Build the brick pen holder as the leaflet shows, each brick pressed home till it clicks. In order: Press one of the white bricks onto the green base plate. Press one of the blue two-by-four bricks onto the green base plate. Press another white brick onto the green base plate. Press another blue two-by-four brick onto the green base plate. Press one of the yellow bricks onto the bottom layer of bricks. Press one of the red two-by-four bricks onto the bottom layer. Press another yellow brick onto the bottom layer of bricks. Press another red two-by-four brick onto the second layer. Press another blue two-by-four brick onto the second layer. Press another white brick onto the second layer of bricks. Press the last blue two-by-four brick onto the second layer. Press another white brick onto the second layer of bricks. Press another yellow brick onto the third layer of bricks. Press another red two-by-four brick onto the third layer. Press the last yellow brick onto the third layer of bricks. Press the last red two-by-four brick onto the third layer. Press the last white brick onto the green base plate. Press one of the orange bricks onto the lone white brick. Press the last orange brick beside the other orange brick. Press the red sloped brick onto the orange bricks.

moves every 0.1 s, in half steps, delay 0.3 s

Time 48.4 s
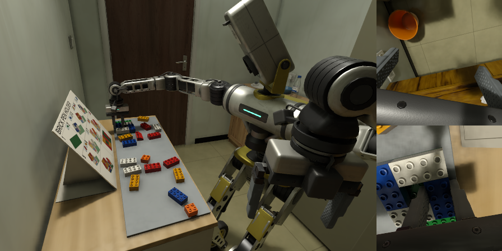C525 R410628491500600499408499461030e479565512 L542568306500600500600500490110e609536304

R500502500502500500510
hold
hold
hold
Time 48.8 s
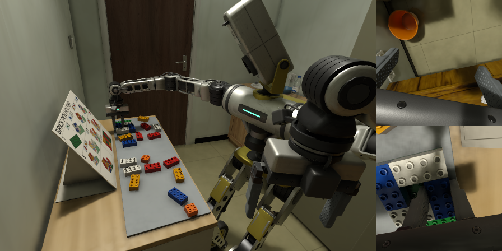C525 R410628491500600499408500461030e479565513 L541567306500600500600500490110e609536304

R500494500
R500482500
R500472500500504500500
R500470500500510500500
R504474498500518500500
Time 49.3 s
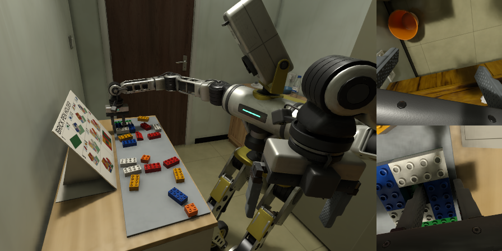C525 R410628491500600500408500461040e479565513 L541567306500600500600500490110e609536304

R511478493500528500500
R519484490500536500535
R525490489500538500500
R527496487500538500500
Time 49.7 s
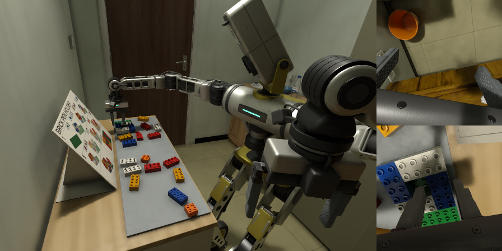C525 R411622491500600500405500468040e480564513 L541567306500600500600500490110e609536304

R525496487500538500500
R525498485500538500500
R527498487500538500500
R527498487498536500500
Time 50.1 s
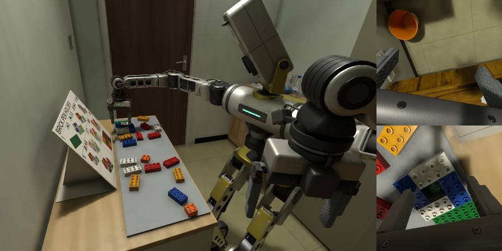C525 R416619488500600500400500496075e483563516 L541567306500600500600500490110e609536304

R527500487498538500500
R525502485500538498500
R525500485500538498500
R527500485500538500500
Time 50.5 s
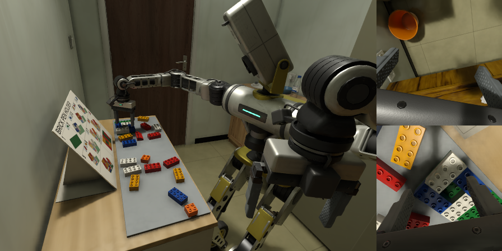C525 R422618485499600500403499524075e486563519 L541567306500600500600500490110e609536304

R527502487500536500500
R525502487500536500500
R525502485500538500500
R527504487498538500500
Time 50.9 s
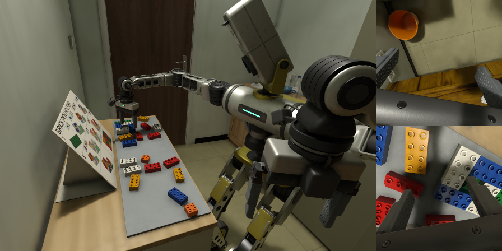C525 R427619482500600500414500551075e488562521 L541567306500600500600500490110e609536304

R527504487498538500500
R525504487500538498500
R525506485500538498500
R525508487500534500500e507504505
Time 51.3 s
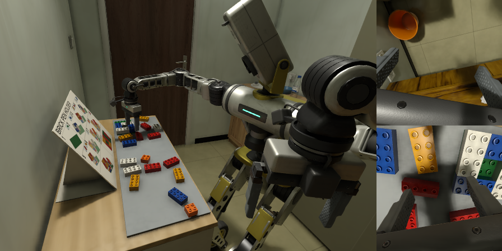C525 R432619479499600500430499571075e491561523 L541567306500600500600500490110e609536304

R523512490500526500500e505504506
R515512492500518500500e502502504
Re500500502
hold
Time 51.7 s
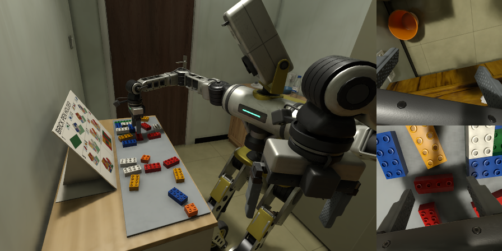C525 R439621476500600500455500590075e492561524 L541568306500600500600500490110e609536304

hold
hold
R500522498
R502542498
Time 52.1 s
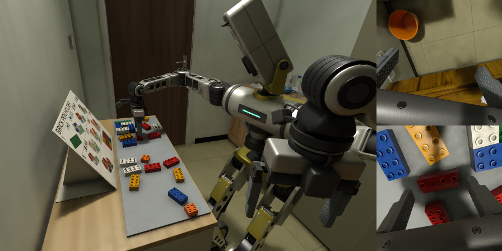C525 R441622475500600500463500593075e493561525 L541567306500600500600500490110e609536304

R500536500
R500520500500502500500
R500508500
R500504500500500500500
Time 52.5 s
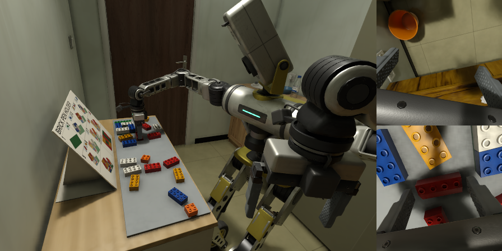C525 R441628475500600500463500593075e492562525 L541567306500600500600500490110e609536304

hold
R500500500500500500460
R500498500500500500460
R500498500500500500460
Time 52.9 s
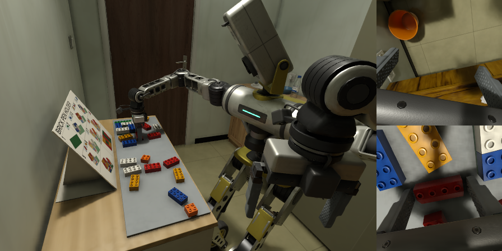C525 R441630475500600500463500593075e492562524 L541567306500600500600500490110e609536304

R500500500500500500490
R500498500500500500490
R500488500500500500490
R500476500
R500468500
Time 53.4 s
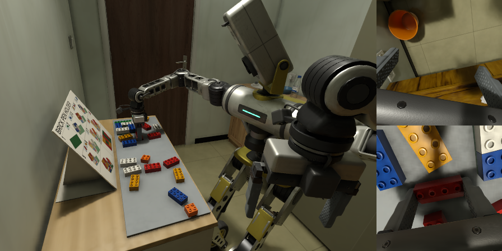C525 R441629475500600500463500593062e492562524 L541567306500600500600500490110e609536304

R500466500
R500478500
hold
R500498500
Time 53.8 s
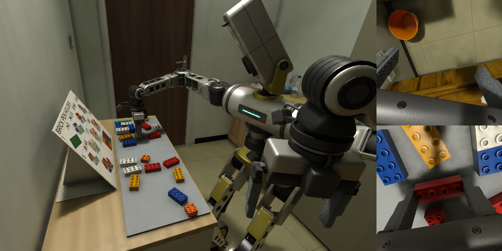C525 R441625475500600500463500593062e493561525 L541567306500600500600500490110e609536304

hold
hold
R504500502500506500500
R510500501500514500500
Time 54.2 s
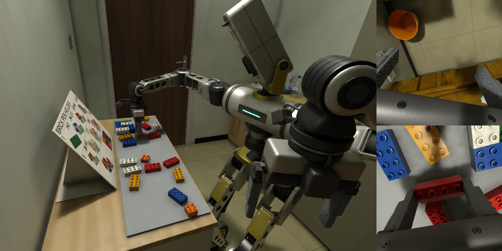C525 R441622475500600500463500593062e493561525 L541567306500600500600500490110e609536304

R510508501500516500500
R506518501500514500500
R502528502500508500500
R500532502
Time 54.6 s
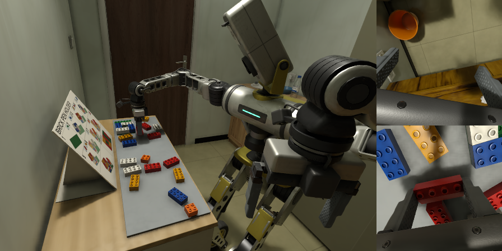C525 R441622475500600500466500594062e494561525 L541567306500600500600500490110e609536304

R500528500
R500516500500500500513
R500506500
hold
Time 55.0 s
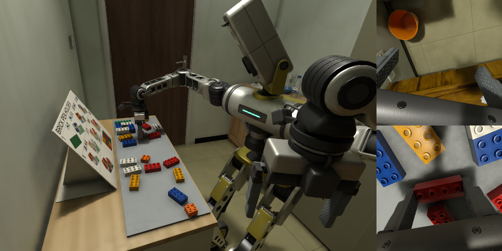C525 R443627475500600500474500597062e494561525 L541567306500600500600500490110e609536304

hold
R500498500
R500486500
R500474500
R500466500
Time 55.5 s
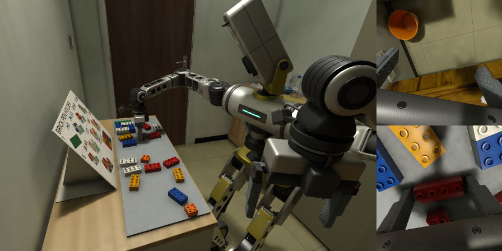C525 R443629475500600500475500597075e493561525 L541567306500600500600500490110e609536304

R500466500
R500480500
hold
hold
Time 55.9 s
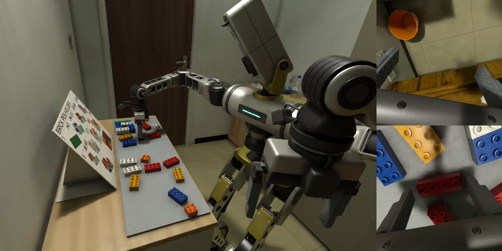C525 R443626475500600500474500597075e494561526 L541567306500600500600500490110e609536304

R509494489
R518486476
R528484461
R539488446
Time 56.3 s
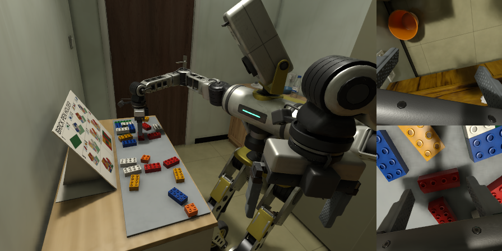C525 R443622475500600500474500597075e494561526 L541567306500600500600500490110e609536304

R549492432
R555494426
R556496424
R558496422
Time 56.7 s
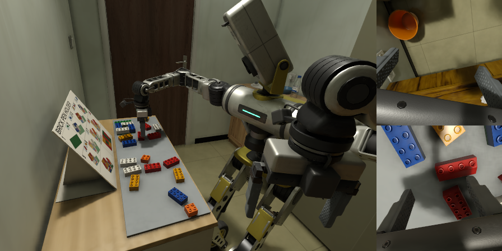C525 R449619467500600500475500597075e492561525 L541567306500600500600500490110e609536304

R558498423e455506458 Le502500500
R556500424
R554500422
R558502422
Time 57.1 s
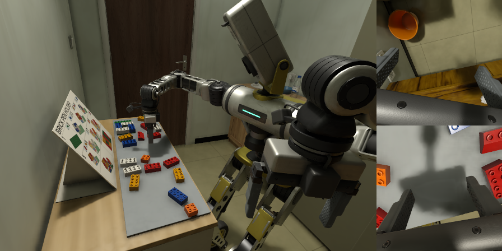C525 R459618452500600500475500597075e485564518 L541567306500600500600500490110e609536304

R556502422
R556504424498498500500
R558506423e458506410
R556508424
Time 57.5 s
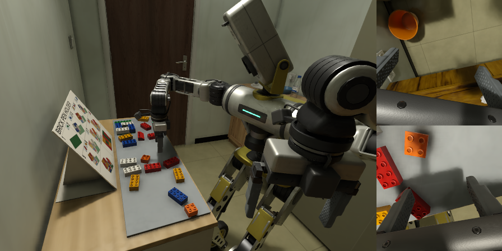C525 R474618433500600500474500597075e473565505 L541567306500600500600500490110e609536304

R552508424500500498500
R551512430
R541516447
R526516465
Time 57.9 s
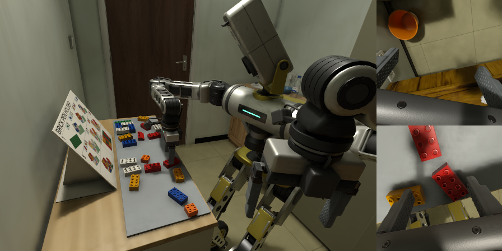C525 R486619416499600500473500596075e464567484 L541568306500600500600500490110e609536304

R512510483
R504504496
hold
hold
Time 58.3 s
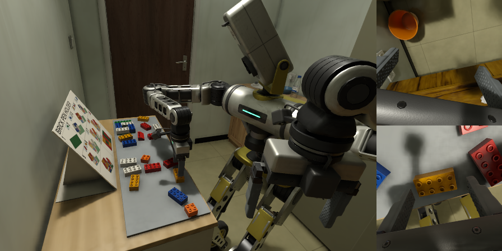C525 R495622404500600500474500596075e461570467 L541567306500600500600500490110e609536304

R500518500
R500536500
R500534500
R498520500
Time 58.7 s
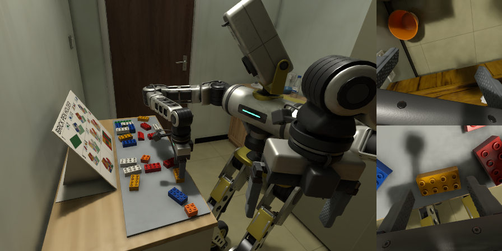C525 R496623403500600500474500596075e461571466 L541567306500600500600500490110e609536304

R500508500
R500502500
hold
R500500500500498500460
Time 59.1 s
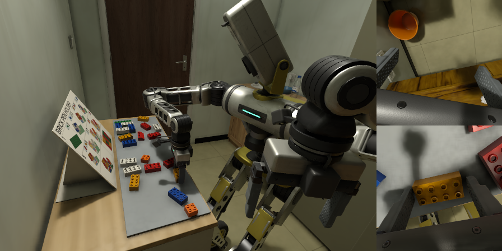C525 R496629403500600500474500596075e461574467 L541567306500600500600500490110e609536304

R500500500500498500460
R500500500500500500460
R500500500500500500490
R500498500500500500490
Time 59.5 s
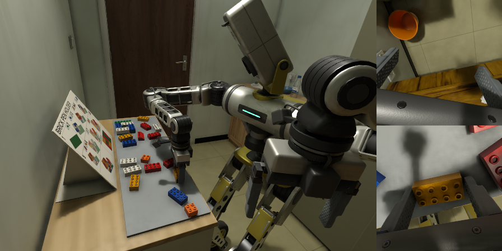C525 R496629403500600500473500596062e461574467 L541567306500600500600500490110e609536304

R500484500500500500490
R498470502
R484464518500492500500
R466466538500482500500
R452472555500472500500
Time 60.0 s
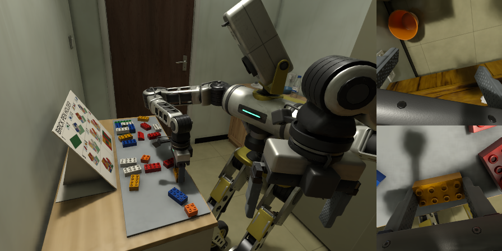C525 R496628403500600500473500596062e461574467 L541567306500600500600500490110e609536304

R443480566502466500500
R437486571500464500500
R435490573500464500500
R435492573500464502500e539482586
